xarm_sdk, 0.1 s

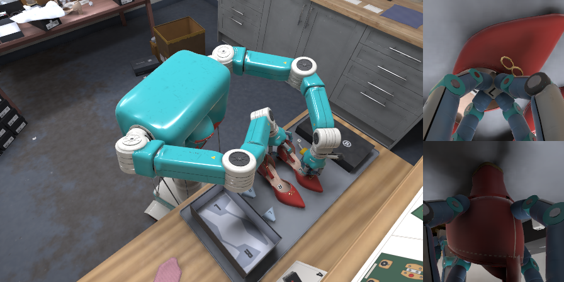R 415 161 79, 49 27 -83, 30 84 45, 60, tips 0 -37 122, 29 0 122, 0 37 123, -31 0 123. L 540 121 59, 2 0 -100, 95 -31 2, 8, tips 0 10 122, 11 0 123, 0 -11 122, -10 0 123. Base. Camera 463 -510 925, -31 51 -80, 86 52 0
right.set_servo_cartesian([415.0, 161.5, 78.8, 151.7, 19.1, 150.4])
right.set_gripper_position(408)
right.move_thumb(0.0, -37.2, 122.2)
right.move_index(29.2, 0.0, 121.8)
right.move_middle(0.0, 36.7, 123.1)
right.move_ring(-30.7, 0.0, 123.1)
left.set_servo_cartesian([540.5, 121.0, 58.7, 178.8, -0.7, 71.7])
left.set_gripper_position(53)
left.move_thumb(0.0, 10.5, 122.0)
left.move_index(10.6, 0.0, 122.6)
left.move_middle(0.0, -10.7, 122.3)
left.move_ring(-10.4, 0.0, 122.5)
base.move(0.0, 0.0, 0.0)

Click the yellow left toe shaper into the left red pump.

right.set_servo_cartesian([417.2, 161.7, 76.4, 151.4, 18.1, 151.1])
right.set_gripper_position(308)
right.move_thumb(0.0, -19.0, 116.7)
right.move_index(6.6, 0.0, 111.8)
right.move_middle(-3.0, 7.8, 112.0)
right.move_ring(1.5, 0.0, 108.0)
left.set_servo_cartesian([535.8, 122.4, 59.2, 178.6, -0.6, 71.6])
left.set_gripper_position(0)
left.move_thumb(0.0, -7.1, 110.1)
left.move_index(-16.4, 0.0, 103.6)
left.move_middle(0.0, 15.3, 104.3)
left.move_ring(15.6, 0.0, 103.5)
